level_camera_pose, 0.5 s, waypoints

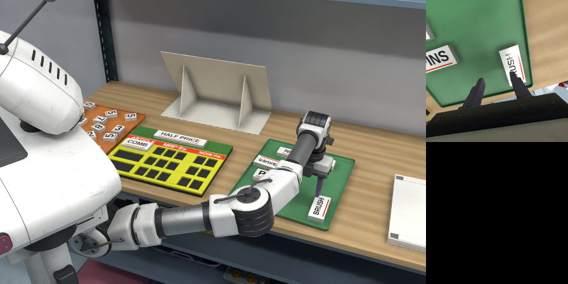R 272 851 1047, 0 100 1, 87 1 -50, 54. Base. Camera 1801, -1 55 84, 100 1 0
R568713512500600501587501450054 B500500500

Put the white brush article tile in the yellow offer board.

R577717506501600501591500459054
